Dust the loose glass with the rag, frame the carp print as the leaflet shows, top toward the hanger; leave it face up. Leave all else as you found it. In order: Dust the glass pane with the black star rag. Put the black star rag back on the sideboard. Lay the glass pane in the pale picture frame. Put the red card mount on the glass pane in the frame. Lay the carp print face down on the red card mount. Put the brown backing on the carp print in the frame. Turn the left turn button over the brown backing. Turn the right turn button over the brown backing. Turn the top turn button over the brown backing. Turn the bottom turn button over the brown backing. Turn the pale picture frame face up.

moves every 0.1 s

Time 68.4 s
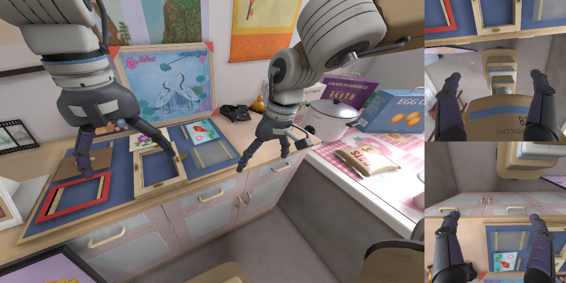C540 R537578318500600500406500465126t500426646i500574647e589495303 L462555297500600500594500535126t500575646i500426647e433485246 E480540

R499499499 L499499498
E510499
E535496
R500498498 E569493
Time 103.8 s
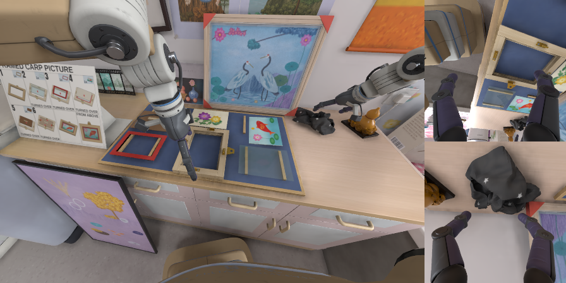C547 R627591379509582557401501514101t500440647i500558648e627529285 L486581313517599503482500598126t500580643i500421644e428506281 E490547

R477475491495486497500
R473487492494484496500
R472496493493483495500i500505498
R472501494493483495500t500498499
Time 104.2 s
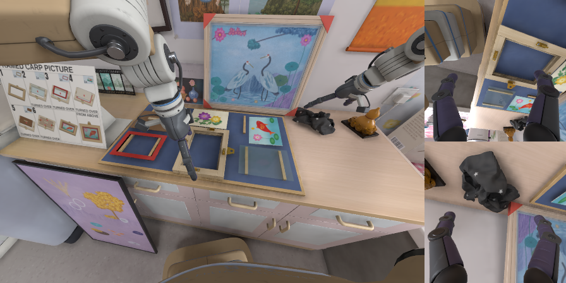C547 R617585376501586551401507492126t500418642i500581642e624524287 L486581313517599503482500598126t500580643i500421644e428506281 E490547

R472502494494483496500t500499499
R472503494494483497500
R472503494494483496500
R473503494494483496500
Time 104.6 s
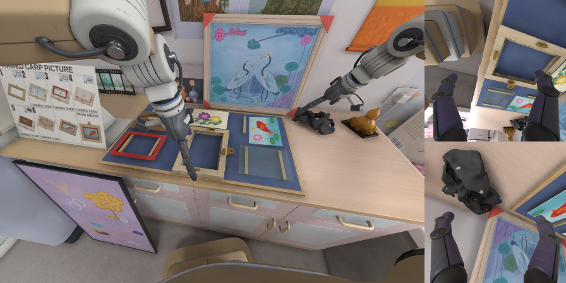C547 R605587374495590543406511467126t500417641i500582642e620522291 L486581313517599503482500598126t500580643i500421644e428506281 E490547

R472503494494483496500
R472503494494483496500
R472503494494483496500
R472503494494483496500
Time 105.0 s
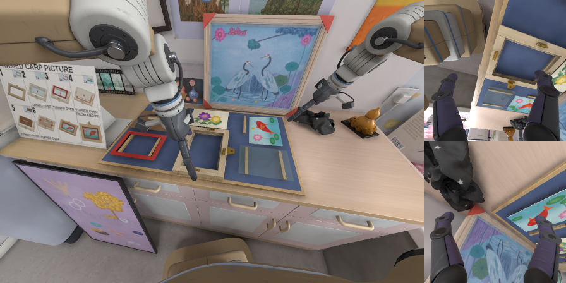C547 R594589372491594533418512444126t500417641i500582642e613520296 L486581313517599503482500598126t500580643i500421644e428506281 E490547

R473503494494484496500e476493515
R472503494494483496500
R472503494494483496500
R472504494494483496500
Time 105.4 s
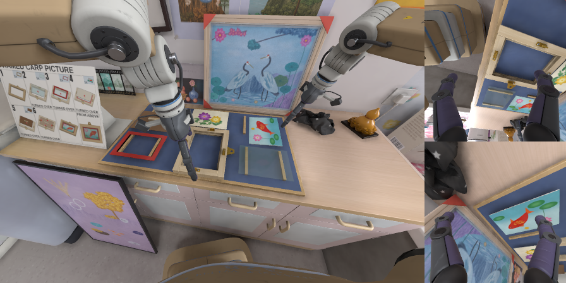C547 R583592370490597523435511425126t500417641i500582642e604518302 L486582313517599503482500598126t500580643i500421644e428506281 E490547

R472503494494483496500
R472503494494484496500
R472503494494484496500
R472503494495483496500
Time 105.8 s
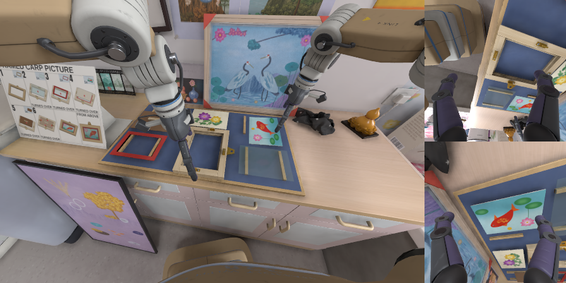C547 R571594368492599511456507410126t500417641i500582642e591517307 L487582313517599503482500598126t500580643i500421644e428506281 E490547

R472503494495483496500
R473503493495484496500
R476503494495486496500
R484502495497491497500
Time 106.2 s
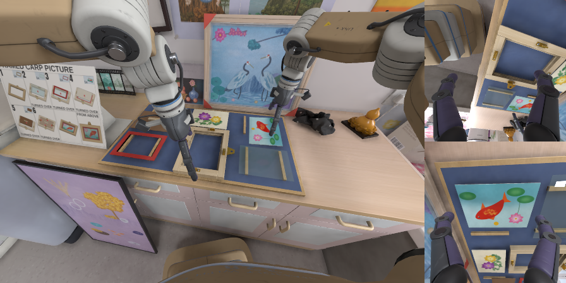C547 R561596366496600502478501403126t500417641i500582642e577518310 L487582313517599503482500598126t500580643i500421644e429506281 E490547

R491500497498495499500
hold
R499499497500499500500
hold
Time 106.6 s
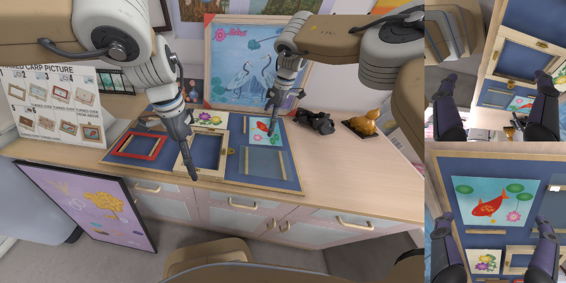C547 R558596365497600500483500402126t500417641i500582642e573518311 L487582312517599503482500598126t500580643i500421644e429506281 E490547

hold
hold
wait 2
R500499497
R501499496
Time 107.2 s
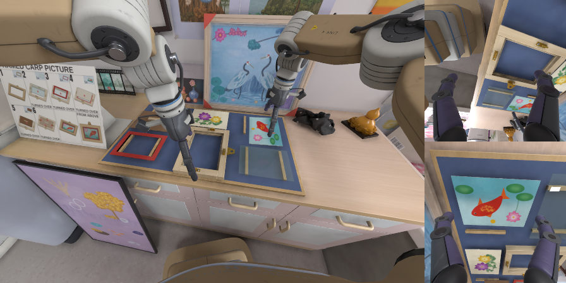C547 R559596365497600501483500402126t500417641i500582642e574518311 L487582312517599503482500598126t500580643i500421644e429506281 E490547

hold
hold
R499499498
R499502498
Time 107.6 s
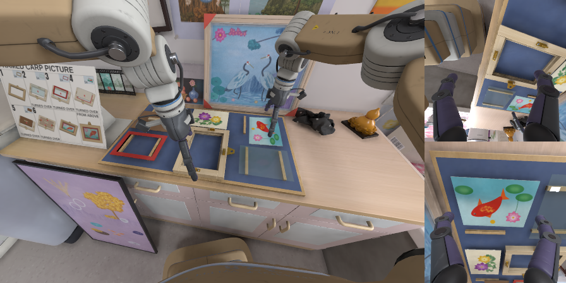C547 R559596365497600501483500402126t500417641i500582642e574518311 L487582313517599503482500598126t500580643i500421644e429506281 E490547

R499515498
R499528498500501500500
R499527499
R500518499
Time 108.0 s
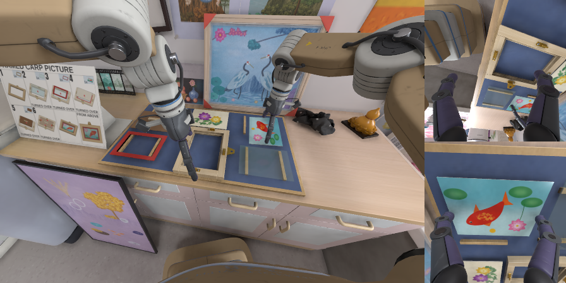C547 R558607365497600500482499402126t500417641i500582642e575524312 L487582312517599503482500598126t500580643i500421644e429506281 E490547

R503508498
R507501497
R512500498t500501501
R515500498i500499501
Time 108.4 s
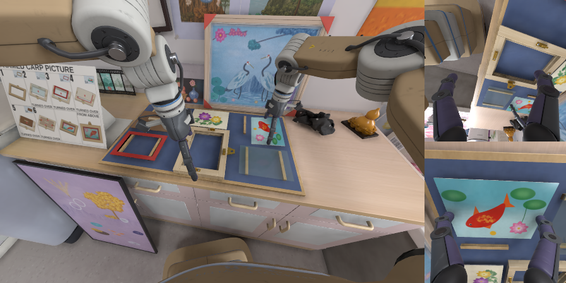C547 R562607366496600501482500402126t500417641i500583641e578525312 L487582313517599503482500598126t500580643i500421644e429506281 E490547

R516499498
R516499498i500498501
R514500498
R511500498
